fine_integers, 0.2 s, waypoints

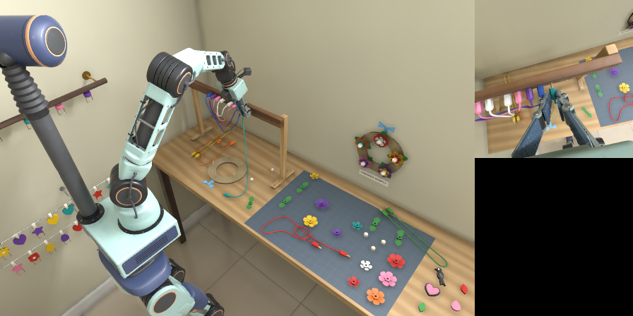R 608 83 353, 38 1 -93, 2 -100 -1, 14. Base. Camera -221 -787 1123, 50 57 -65, 71 -70 -7
60789,8315,35301,-30735,-275,-6010,1399,0,0,0

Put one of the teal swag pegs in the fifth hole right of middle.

61287,8275,35301,-30724,-419,-6030,15,18,-19,0
